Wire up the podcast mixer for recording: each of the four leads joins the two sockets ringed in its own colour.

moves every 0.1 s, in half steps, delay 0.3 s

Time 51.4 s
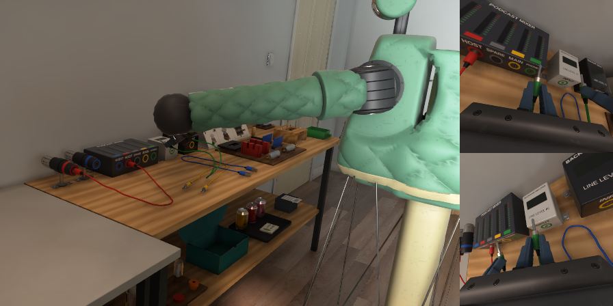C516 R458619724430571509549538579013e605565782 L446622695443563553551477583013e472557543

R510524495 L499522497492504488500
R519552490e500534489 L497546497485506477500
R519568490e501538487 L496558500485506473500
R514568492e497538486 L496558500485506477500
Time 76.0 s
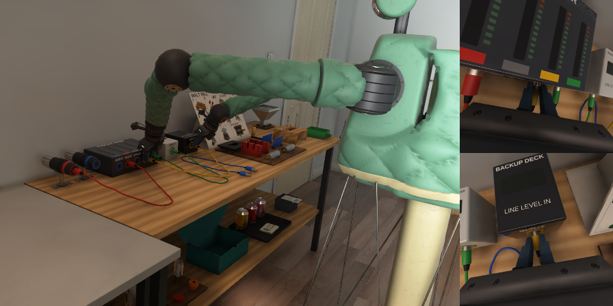C516 R470639760452582530553500585013e605542786 L426639692478586546550469581014e469529560

hold
R500502500501500498500 L507500494503498503500
R503502497499500497500 L513504490505496508500
R507502494 L518502488505496508500
R508504495499500497500 L518498488505496508500e499508502
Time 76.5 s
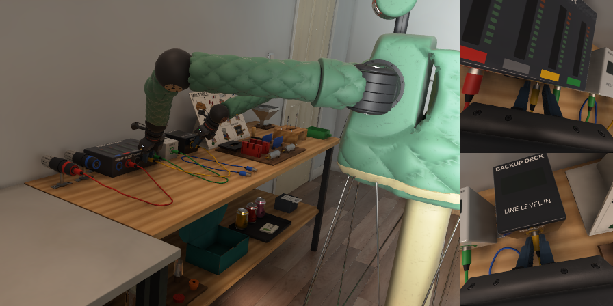C516 R470639760452582530553500585013e605542786 L427639692478586546550469581025e469528559

R509504493 L514496492
hold
hold
R508504495497500497500 L503498497
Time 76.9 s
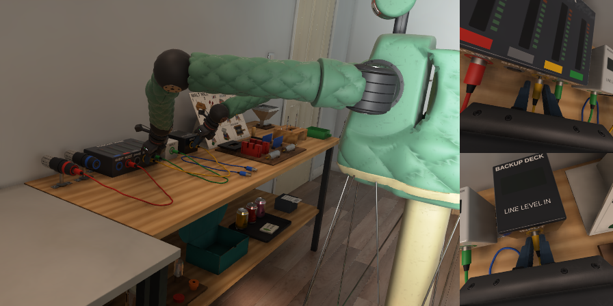C516 R470639760452583530553499585013e605542786 L429640690471582549549469581025e469528556

hold
hold
hold
hold
